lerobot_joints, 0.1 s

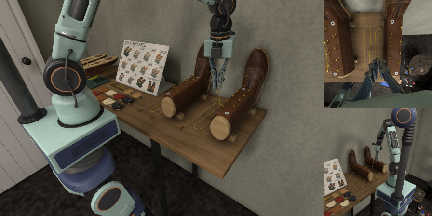R joints 22 27 -14 99 13 51 -57, 473 -267 207, 10 1 -99, 24 -97 1, 6. Torso joints 438. Base. Camera -147 -558 534, 60 59 -54, 66 -75 -8
{"j1.pos": 22.4, "j2.pos": 27.1, "j3.pos": -13.9, "j4.pos": 98.8, "j5.pos": 13.2, "j6.pos": 51.1, "j7.pos": -56.6, "grip.pos": 4, "t1.pos": 438.3, "forward.pos": 0.0, "left.pos": 0.0, "turn_left.pos": 0.0}

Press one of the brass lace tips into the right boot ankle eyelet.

{"j1.pos": 31.0, "j2.pos": 28.3, "j3.pos": -7.7, "j4.pos": 96.0, "j5.pos": 24.5, "j6.pos": 47.8, "j7.pos": -68.3, "grip.pos": 0, "t1.pos": 438.2, "forward.pos": -0.1, "left.pos": 0.0, "turn_left.pos": 0.0}
